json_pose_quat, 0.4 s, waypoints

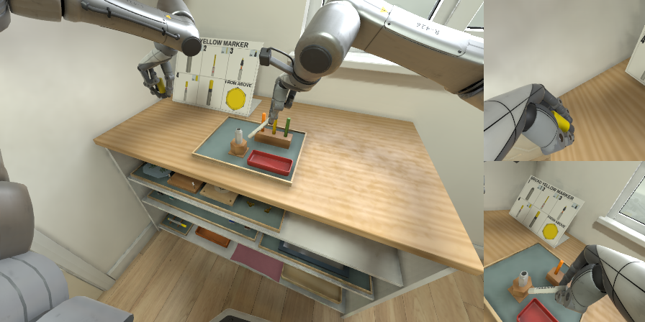R 602 50 162, -2 23 -97, 99 12 0, 1, tips 17 38 134, 17 62 135, 7 49 68, -11 46 60. L 678 432 163, 0 0 -100, 2 -100 0, 13, tips 16 -35 134, 26 -64 136, 6 -64 135, -11 -47 60. Base. Camera 137 21 417, 72 18 -68, 24 -97 0
{"right": {"position": [0.602, 0.050, 0.162], "rotation": [0.085, -0.660, -0.742, -0.078], "gripper": 0.001, "thumb": [0.017, 0.038, 0.134], "index": [0.017, 0.062, 0.135], "middle": [0.007, 0.049, 0.068], "ring": [-0.011, 0.046, 0.060]}, "left": {"position": [0.678, 0.432, 0.163], "rotation": [0.001, 1.000, 0.010, -0.001], "gripper": 0.013, "thumb": [0.016, -0.035, 0.134], "index": [0.026, -0.064, 0.136], "middle": [0.006, -0.064, 0.135], "ring": [-0.011, -0.047, 0.060]}, "base": [0.000, 0.000, 0.000]}

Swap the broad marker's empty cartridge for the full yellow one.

{"right": {"position": [0.580, 0.010, 0.097], "rotation": [0.219, -0.692, -0.647, -0.235], "gripper": 0.000, "thumb": [0.017, 0.048, 0.131], "index": [0.019, 0.052, 0.132], "middle": [0.007, 0.048, 0.068]}, "left": {"gripper": 0.000, "thumb": [0.010, -0.051, 0.129], "index": [0.024, -0.054, 0.133], "middle": [0.006, -0.058, 0.132]}}
